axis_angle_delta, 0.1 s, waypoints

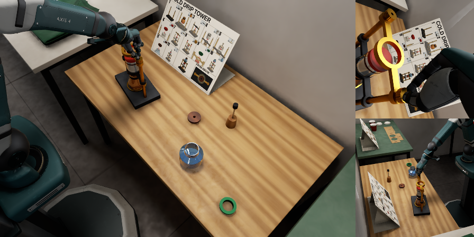R 579 107 273, 12 -21 -97, 87 49 1, 0, tips 15 38 123, 17 55 124, 6 44 67. Base. Camera 155 -549 966, 39 41 -82, 72 -69 0

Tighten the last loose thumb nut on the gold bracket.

position: -0.1 0.1 -0.7; rotation: -0.54 -0.25 0.80 6.1; gripper: 0.0; thumb: 0.0 -0.3 0.1; index: -0.1 0.3 0.1; middle: 0.0 0.0 0.4
base: 0.0 0.0 0.0
